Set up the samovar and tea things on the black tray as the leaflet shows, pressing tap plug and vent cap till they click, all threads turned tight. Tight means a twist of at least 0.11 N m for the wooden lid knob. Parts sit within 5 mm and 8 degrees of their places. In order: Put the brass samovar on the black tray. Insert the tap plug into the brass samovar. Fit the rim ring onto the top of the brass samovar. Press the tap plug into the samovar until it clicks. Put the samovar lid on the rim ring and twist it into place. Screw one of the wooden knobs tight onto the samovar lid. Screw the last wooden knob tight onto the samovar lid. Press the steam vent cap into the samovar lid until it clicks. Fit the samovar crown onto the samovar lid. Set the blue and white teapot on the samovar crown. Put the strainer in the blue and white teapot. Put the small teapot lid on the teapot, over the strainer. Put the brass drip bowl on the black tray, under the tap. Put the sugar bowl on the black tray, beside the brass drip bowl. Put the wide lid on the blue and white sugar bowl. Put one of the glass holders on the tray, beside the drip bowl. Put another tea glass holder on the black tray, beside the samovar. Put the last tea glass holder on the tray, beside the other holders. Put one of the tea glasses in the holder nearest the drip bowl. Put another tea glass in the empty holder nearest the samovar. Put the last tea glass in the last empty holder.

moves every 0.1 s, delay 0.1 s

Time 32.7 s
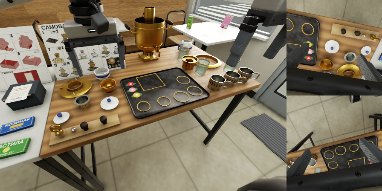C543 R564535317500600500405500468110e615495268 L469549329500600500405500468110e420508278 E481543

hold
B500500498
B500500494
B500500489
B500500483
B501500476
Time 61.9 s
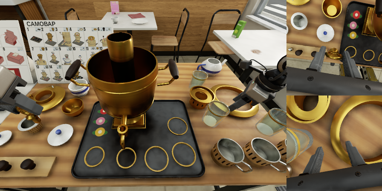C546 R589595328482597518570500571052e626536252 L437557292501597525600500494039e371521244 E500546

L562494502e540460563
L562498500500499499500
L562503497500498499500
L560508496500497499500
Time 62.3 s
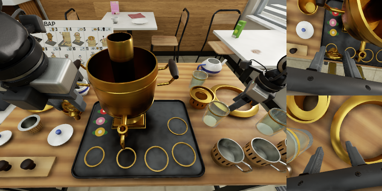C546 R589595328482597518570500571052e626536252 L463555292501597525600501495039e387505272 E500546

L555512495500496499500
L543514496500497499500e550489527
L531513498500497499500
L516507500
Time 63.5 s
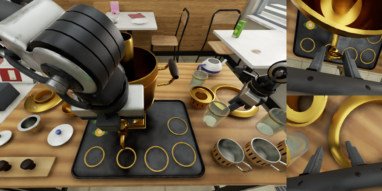C546 R589603330482597518570500571052e625539254 L486567290500596527600499501039e417499293 E500546

R498512502500500500460 L500509500
R499506501500500500460 L500507500
R500502500500500500460 L500506500
R500501500500500500475
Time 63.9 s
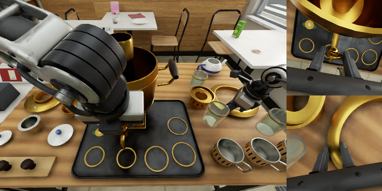C546 R588607331482597518570500571025e625540255 L486569291500596528600499501039e418501294 E500546

L500506500
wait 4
L500500501500500500500
hold
hold
hold
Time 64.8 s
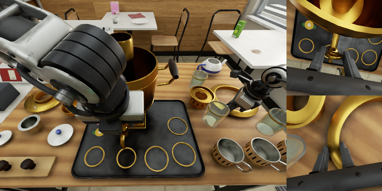C546 R588607331482597518570500571025e625540255 L486569291501596528600499501039e418501294 E500546

L500500500
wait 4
L500500500500500500511
hold
hold
hold
L500496500499500500500
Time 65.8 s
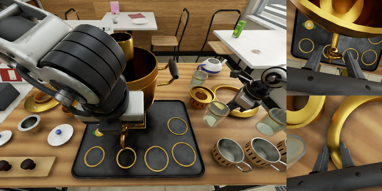C546 R588607331482597518570500571025e625540255 L486569291501596528600499501050e418501294 E500546

L500490498
L500484497499500501500
L499482497
L500485499500500500500
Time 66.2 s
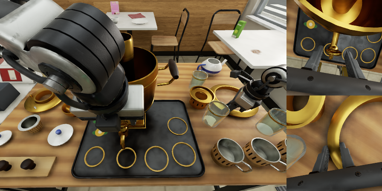C546 R588607331482597518570500571025e625540255 L486564290500596527600500501050e417499293 E500546

L500493500
hold
hold
L500500500500500500460
L500500500500500500460
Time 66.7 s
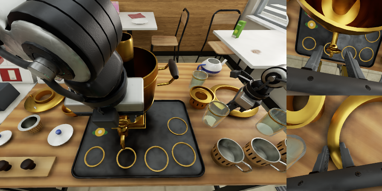C546 R588607331482597518570500571025e625540255 L486561290500596527600499501050e417498292 E500546

L500500500500500500460
L500500500500500500482
hold
hold
